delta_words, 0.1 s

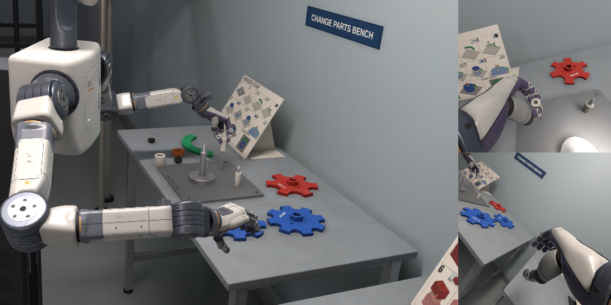R 71 674 1220, 33 86 38, 56 -50 65, 56, tips 15 11 125, 21 82 126, 4 82 125, -12 83 122, -27 85 109. L 41 747 2121, 25 91 -34, -83 3 -56, 14, tips 14 -34 123, 24 -62 125, 6 -63 124, -10 -42 56, -22 -42 51. Base. Camera 887, 3 35 94, 100 -8 0

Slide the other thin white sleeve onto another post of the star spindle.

R right 0t500500500i500500500r500500500l500500499 L down 6 tipaway 0 close 13t501487496i499505498m500507497r500500500l500500500 B500500500
